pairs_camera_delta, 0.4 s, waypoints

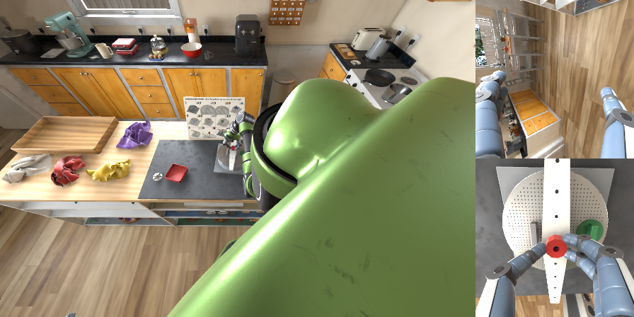R -31 -71 991, 1 55 83, 100 -4 1, 21, tips 0 -19 145, 12 19 146, -12 18 146. L -545 516 442, -82 25 52, 56 51 65, 126, tips 0 75 145, 12 -74 147, -12 -74 147. Base. Head -54 56. Camera 922, 0 -56 -83

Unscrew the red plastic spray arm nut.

R: position x=-1 y=+0 z=+0 rotation rx=-0.6 ry=-11.8 rz=-16.4 grip=-15 thumb thumb_x=+0 thumb_y=+9 thumb_z=-3 index index_x=+0 index_y=-6 index_z=-2 middle middle_x=+0 middle_y=-7 middle_z=-2 | L: position x=+0 y=+0 z=+0 | base forward=+0 left=+0 turn_left=+0.0
